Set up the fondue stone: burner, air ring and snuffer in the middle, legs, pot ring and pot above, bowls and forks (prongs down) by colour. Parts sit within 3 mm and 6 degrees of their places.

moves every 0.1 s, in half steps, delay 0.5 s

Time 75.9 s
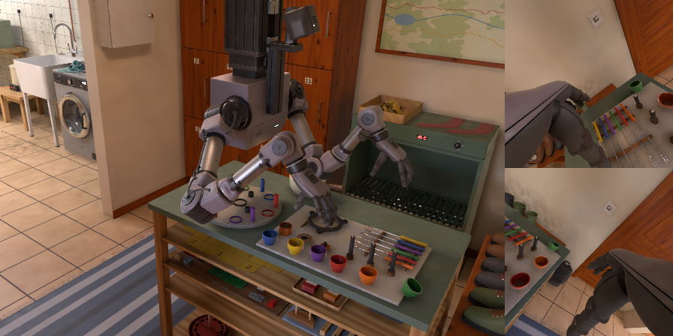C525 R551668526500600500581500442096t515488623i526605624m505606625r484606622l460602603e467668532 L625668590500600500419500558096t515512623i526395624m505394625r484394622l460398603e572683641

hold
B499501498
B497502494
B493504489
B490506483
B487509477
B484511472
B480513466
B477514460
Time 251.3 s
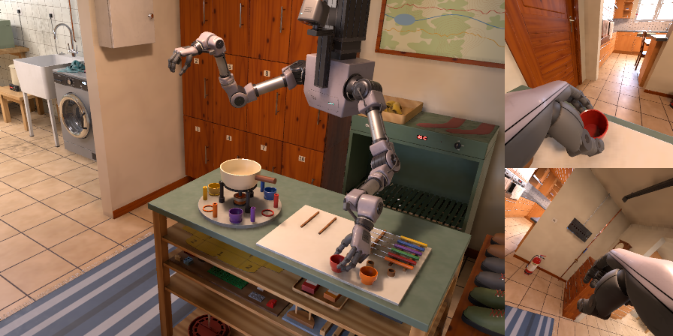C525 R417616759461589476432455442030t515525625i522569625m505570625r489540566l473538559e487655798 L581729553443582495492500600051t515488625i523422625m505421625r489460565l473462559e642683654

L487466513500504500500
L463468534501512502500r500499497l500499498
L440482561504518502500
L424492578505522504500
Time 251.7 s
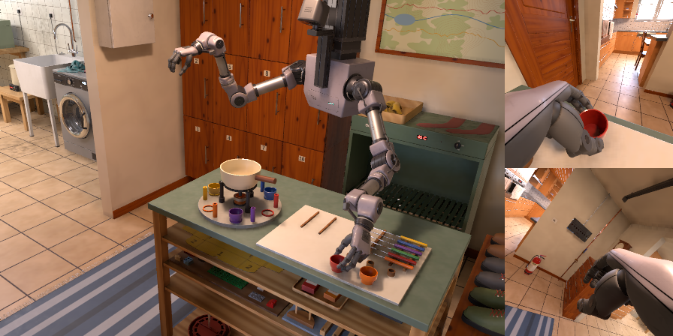C525 R417616759461589476432455442030t515525625i522569625m505570625r489540566l473538559e487655798 L581729553443582495492500600050t515487624i523422625m505421625r489460561l473462555e642683654

L420492586505524504500r500499499l500499498
L423488591505526504500
L427484593505526504500
L432480597503526505500
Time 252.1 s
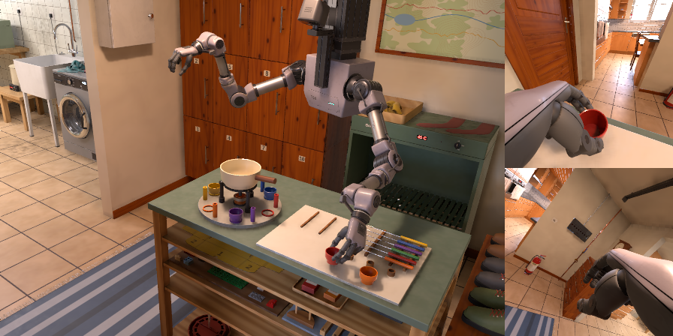C525 R417616759461589476432455442030t515525625i522569625m505570625r489540566l473538559e487655798 L574724561442582501500499600050t515487624i523422625m505421625r488459557l473461553e645684656

L436476599503526505500
L442470602503528505500
L447466602501528504500
L452462605499526506500
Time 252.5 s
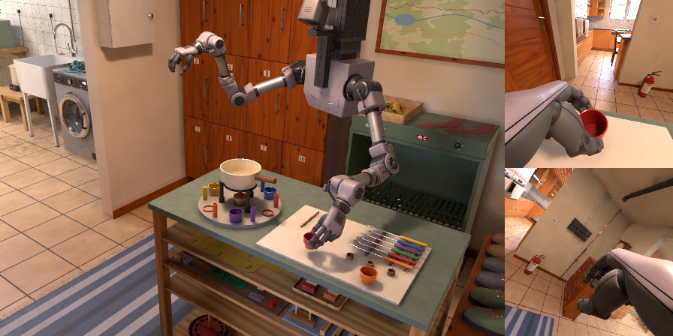C525 R417616759461589476432455442030t515525625i522569625m505570625r489540566l473538559e487655798 L557721581442580514518496598050t515487624i523422625m505421625r488458556l472461551e643689662

L459460606500526507500
L468458605500526507500
L472458600500526507500
L473480580502520506500
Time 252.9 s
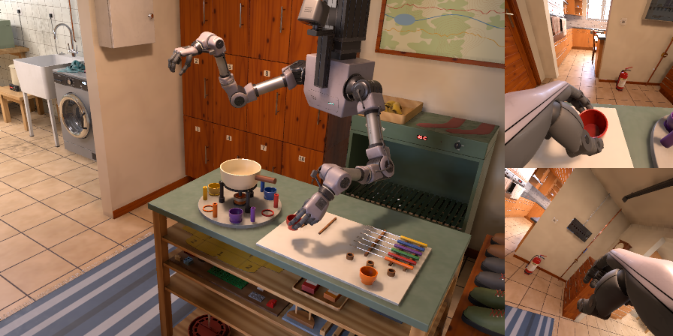C525 R417616759461589476432455442030t515525625i522569625m505570625r489540566l473538559e487655798 L544715603443578526537496593050t515487624i523422625m505421625r488458556l472461551e641694668

L475506557501512504500
L475532538
L473548525500502500500
L474554519
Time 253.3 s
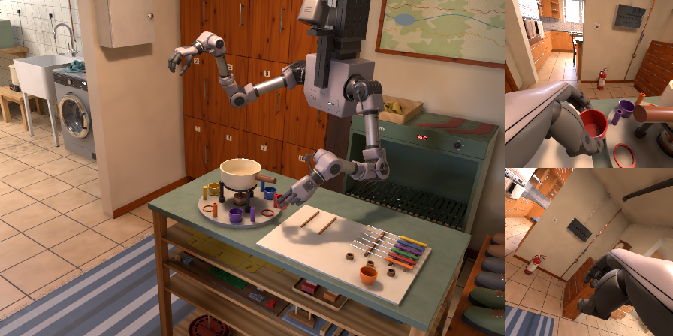C525 R417616759461589476432455442030t515525625i522569625m505570625r489540566l473538559e487655798 L536706626445576535553499585050t515487624i523422625m505421625r488458556l472461551e638699676

L476552518
L478550517
L478544514
L487528509
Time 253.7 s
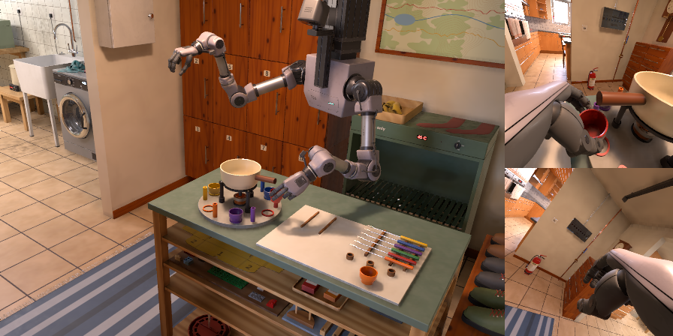C525 R417616759461589476432455442030t515525625i522569625m505570625r489540566l473538559e487655798 L530712636446575538558500582050t515487624i523422625m505421625r488458556l472461551e631704686

L495510503
hold
L500500500
hold
